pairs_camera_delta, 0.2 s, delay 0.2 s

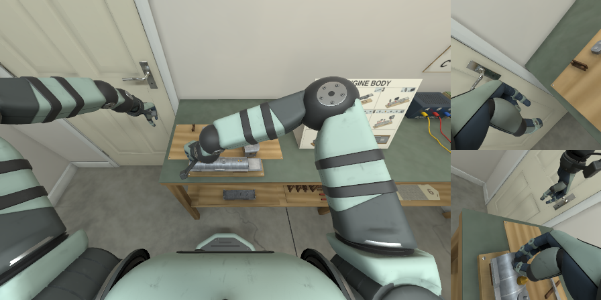R -124 36 593, -4 54 84, -61 -68 41, 5, tips 13 30 104, 21 47 106, 5 49 105, -8 36 47. L -306 -127 658, 0 58 82, 0 82 -58, 16, tips 12 -19 105, 12 -60 105, 5 -36 62, -9 -34 56. Base. Head 0 55. Camera 1454, 0 -57 -82

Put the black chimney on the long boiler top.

R: position x=+0 y=+1 z=+2 grip=-5 thumb thumb_x=+1 thumb_y=+10 thumb_z=-3 index index_x=-1 index_y=-5 index_z=-2 middle middle_x=+0 middle_y=-3 middle_z=-1 ring ring_x=+0 ring_y=+0 ring_z=+0 | L: position x=+0 y=+0 z=+0 grip=-1 thumb thumb_x=+0 thumb_y=+0 thumb_z=+0 index index_x=+0 index_y=+0 index_z=+0 middle middle_x=+0 middle_y=+0 middle_z=-1 ring ring_x=+0 ring_y=+0 ring_z=+0 | base forward=+0 left=+0 turn_left=+0.0
